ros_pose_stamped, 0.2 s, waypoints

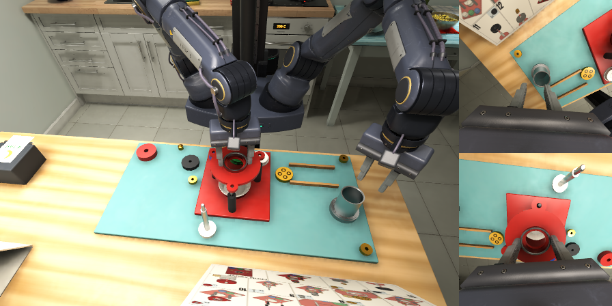R 488 9 1009, 0 0 -100, 19 -98 0, 63. L 547 317 1043, 0 0 -100, -61 -79 0, 36. Base. Camera 912 59 1495, -67 -10 -73, -12 99 -3
right_pose: {position: {x: 0.4878, y: 0.0088, z: 1.0088}, orientation: {x: -0.996, y: -0.094, z: 0.002, w: 0.001}}
right_gripper: {position: 0.0630}
left_pose: {position: {x: 0.5474, y: 0.3173, z: 1.0429}, orientation: {x: -0.946, y: 0.325, z: 0.001, w: 0.002}}
left_gripper: {position: 0.0357}
base: {forward: 0.0000, left: 0.0000, turn_left: 0.000}

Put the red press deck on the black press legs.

right_pose: {position: {x: 0.4880, y: 0.0083, z: 1.0080}, orientation: {x: -0.996, y: -0.093, z: 0.001, w: 0.001}}
right_gripper: {position: 0.0500}
left_pose: {position: {x: 0.5471, y: 0.3174, z: 1.0430}, orientation: {x: -0.946, y: 0.325, z: 0.000, w: 0.002}}
base: {forward: -0.0001, left: -0.0001, turn_left: 0.000}
